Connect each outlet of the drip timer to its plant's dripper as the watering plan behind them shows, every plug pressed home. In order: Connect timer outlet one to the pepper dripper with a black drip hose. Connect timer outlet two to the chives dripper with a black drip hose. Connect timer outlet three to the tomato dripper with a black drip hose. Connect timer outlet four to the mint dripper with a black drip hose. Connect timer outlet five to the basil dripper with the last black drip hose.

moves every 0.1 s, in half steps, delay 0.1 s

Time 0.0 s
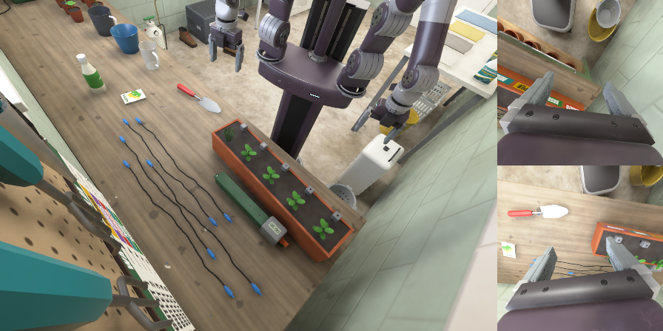C557 R490625437499600500588501453094e533535481 L622640377500600500589500454094e622536428

hold
R498504500500496500500 L500502498502506498500
R494512495502488498500 L503508494504514496500
R489524491504480496500 L503514488507524495500
R483532486506472497500 L502518482509532495500
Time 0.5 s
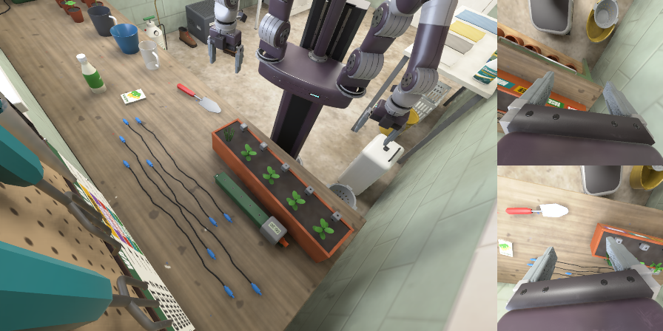C557 R489628437500600502592500461094e530535478 L623641376502600503584500446094e621537424

R481534484506468497500 L500520476509536493500
R481536484506468499500 L501520472509538493500
R479534484506468499500 L503520470507538491500
R480534482508468499493 L503520468507538491493
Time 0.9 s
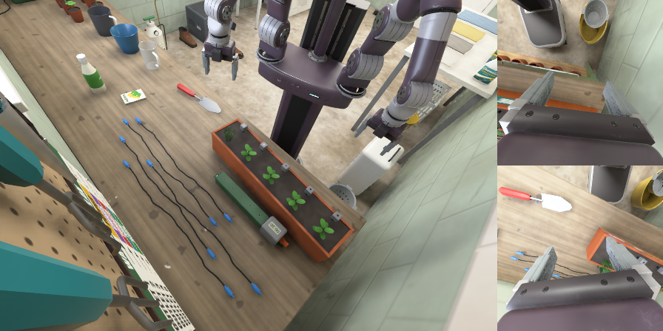C557 R485636433502600507599500484094e522538470 L623646370509599508566500425094e620540414

R478536482508468501500 L499520464507538491500
R476536480508468501490 L500518460505536490485
R476536478508468501500 L500518456505536488500
R476536476508466503490 L498518454503538488490
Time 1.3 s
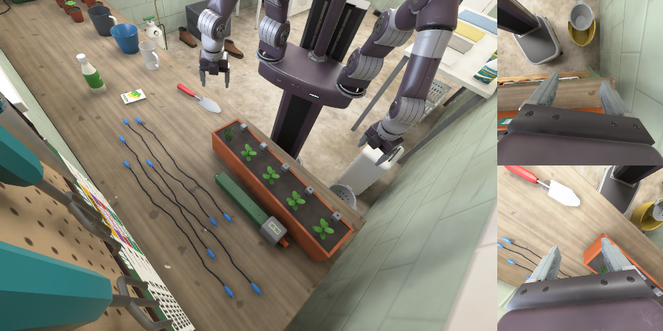C557 R480644428500599514600499507077e515543460 L623650361519598510543501410077e617545404

R474534474508466503500 L496518451503538488500
R474534474508466503489 L499516448501536488489
R474536474508466505500 L497514443501536488500
R473536471510466505490 L495514441501538488490
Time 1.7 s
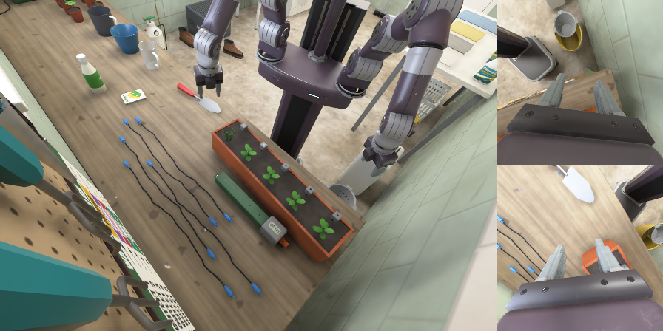C557 R474652422494598520595499533056e510549451 L622654350530595506517501401056e613551395

R471534469510466505500 L494516439499538486500
R471534465509466507494 L494514435497538486493
R469534463507466509500 L492512431497538488500
R467534463507466509500 L493512429495536487500
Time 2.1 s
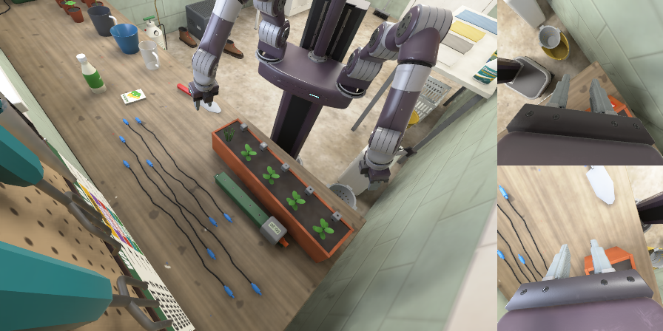C557 R467660414484596525583499555040e506557441 L621657335539592497489501401039e609558387

R468532459509464509500 L491510427495536486500
R466532457509464511500 L487508422493536485500
R466530453509464513500 L485506420493536485500
R464528450509464515500 L486504418491536485500
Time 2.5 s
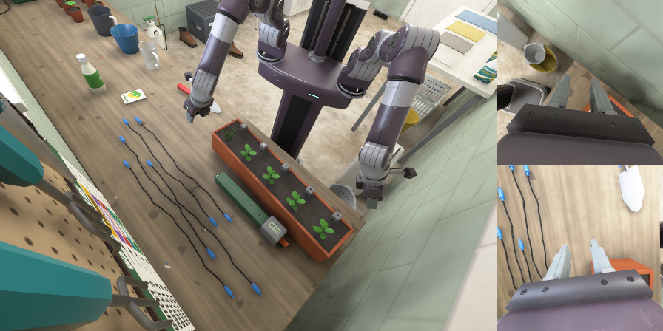C557 R460667405472592526566499575040e505566433 L618660319546587483463501407039e605566381

R465526447508464517500 L484500416489536485500
R463522442508466517500 L482498414487534485500
R467516445508470517500 L481494424487530487500
R472510451506476517500 L482490438489524489500
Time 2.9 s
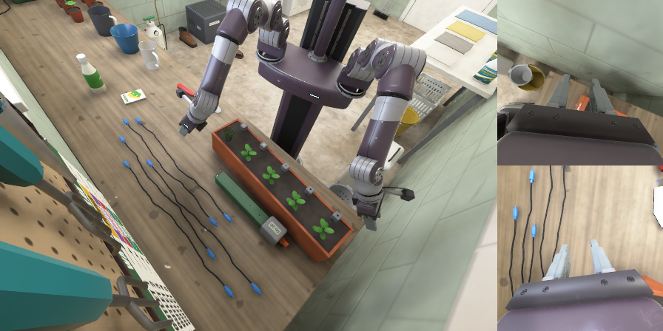C557 R453673393456586524546499589040e505577425 L614660301549581466442501418039e602575376

R483504468503484512500 L488488461493514491500
R493498487499492506500 L496492484494506495500
hold
hold
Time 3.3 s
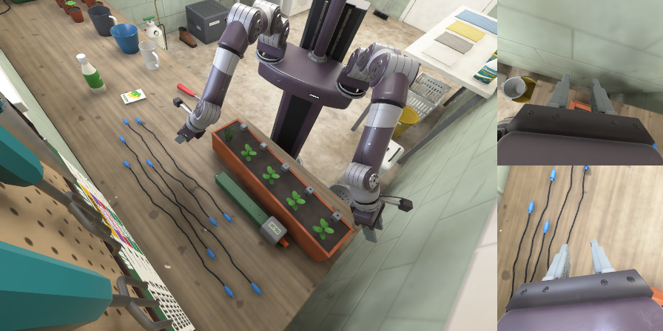C557 R451673388450583522540499592040e505580423 L613659295549577460437500422039e601577375

hold
hold
hold
hold
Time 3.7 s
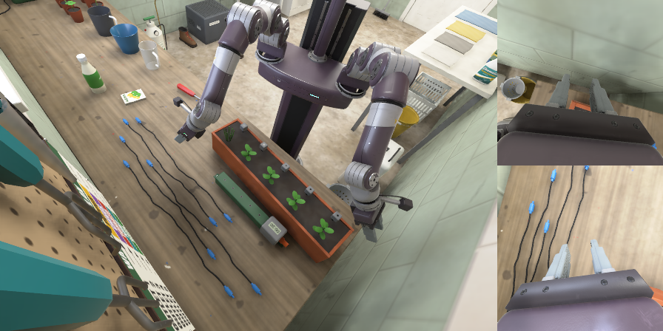C557 R450673388450583522540500592040e505580423 L613659295549577460437500422039e601577375

L502496504
hold
R500498504
hold
B501501498
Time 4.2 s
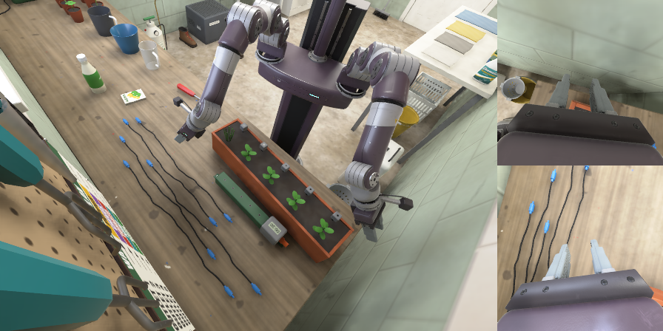C557 R450673389449583522540500592040e505580423 L613659296549577460437500422039e601577375

B507505489
B518513473
B530520456
B538525443
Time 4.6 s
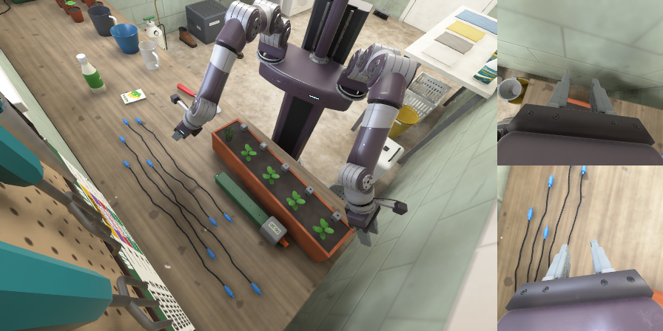C557 R445673392451584525546500589040e502580420 L600658287546577456431500427039e594578365

B542528436
B543528436
B538525443
B529519456
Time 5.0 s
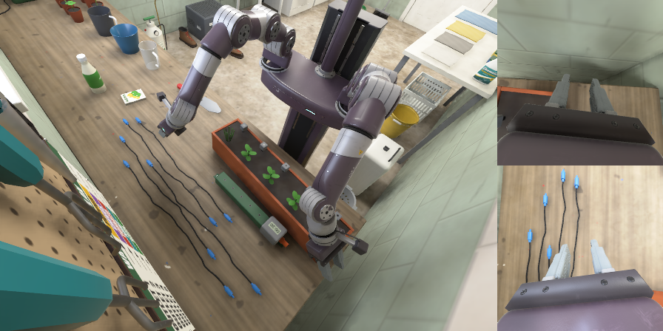C557 R433673396457583534561500579040e495580416 L567660265538577449419500441039e575577345

R503496510 B518512472
hold
hold
hold
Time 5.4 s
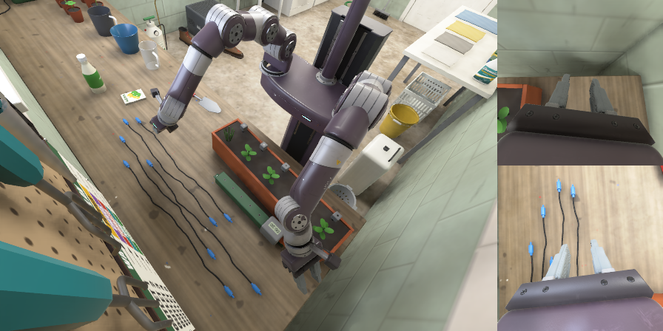C557 R430673399458584536565500576040e493579415 L557659262535577447417500445039e569576341

hold
hold
hold
hold
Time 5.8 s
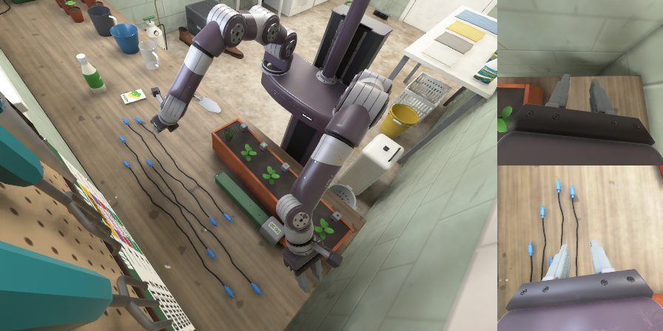C557 R430673399458583536565500576040e492580415 L557659261535577447417500445039e569577341

hold
R495508489503494506500 L484512502496504498500
R485518470507486511500 L464534501492510495500
R472526453511478515500 L446554497489516493500
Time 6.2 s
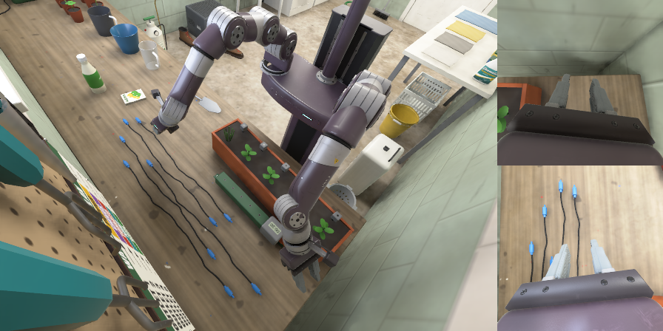C557 R429675396454581536562500579040e493583413 L554662262535575444415500447039e567581340

R465528443512472519500 L434562496485520493500
R463528440512470521500 L430566497483520492500
R464526438512470523500 L428564499482520494500
R468530439510472525500 L426562499482522494500
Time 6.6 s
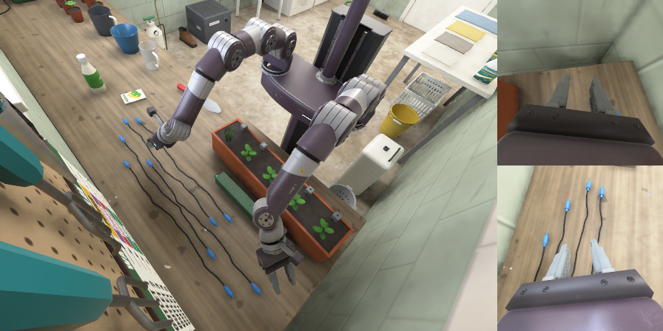C557 R421681383437570533545499589040e493597406 L539676260530567432409500459039e558596341

R473534441508474525500 L426562499480522494500
R480536456506478521500 L442558501484516495500
R489534471504486516500 L462548500488512497500
R495522486501492510500 L480528502
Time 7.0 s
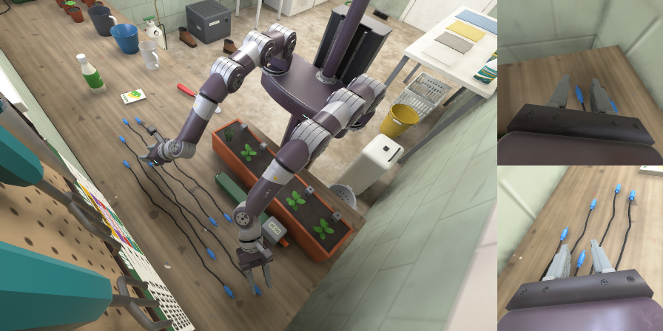C557 R416689374424559526532499595040e495613402 L527689259525558423405501470039e552614344

R501508494 L492510501
R502500500
hold
L502498502
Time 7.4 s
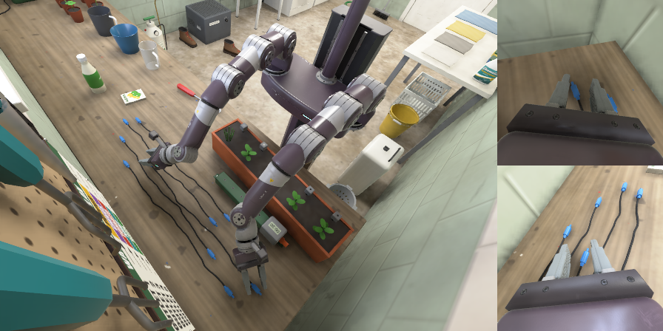C557 R416691373422557525531500595040e495615402 L525690259524558422404500471039e552617344

R500498502
hold
hold
L504496504
R504496504
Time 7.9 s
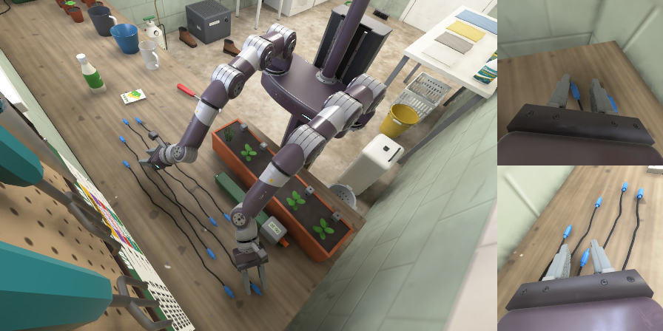C557 R416691373422558525530500595040e495615402 L525691259524558422404500471039e552616344

hold
hold
hold
R502522504 L499520506
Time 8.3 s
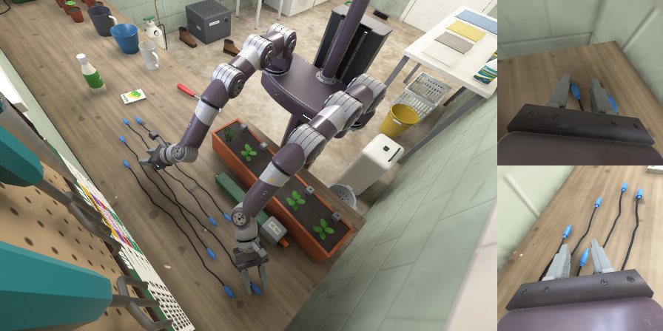C557 R416691373422558525530500595040e495615402 L525690259524558422404500471039e552616344

R503544506 L497542510500502500500
R502548504 L499546510
R502532502 L501532506
R502516502 L502516504
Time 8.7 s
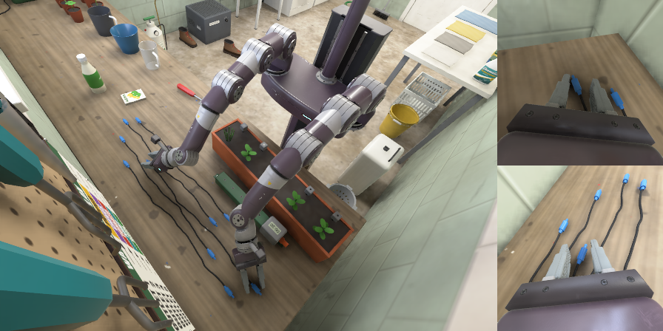C557 R416699373422558525531500595040e496624403 L525698261523558422404500472039e552625345

R502504502 L502504502
hold
R502500502
hold
